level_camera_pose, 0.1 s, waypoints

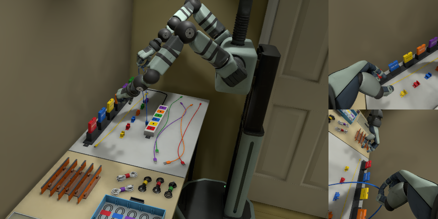R -56 627 1635, -20 97 13, -79 -8 -61, 0, tips 15 34 91, 16 44 91, 5 38 53, -8 36 47. L -111 722 1427, 12 89 44, 97 -1 -25, 13, tips 12 -21 104, 13 -58 105, 5 -36 63, -9 -34 56. Base. Camera 945, 4 46 89, 100 -10 0
R486657659480597513421492439000t500500500i500500500m500500500r500500500 L472681607512589544597499475013t500500500i500500500m500500500r500500500 B500500500

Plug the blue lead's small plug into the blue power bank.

R481642648475596512440494421000t501506496i501494496m500499501 L463686605512589544597499476013i499500500
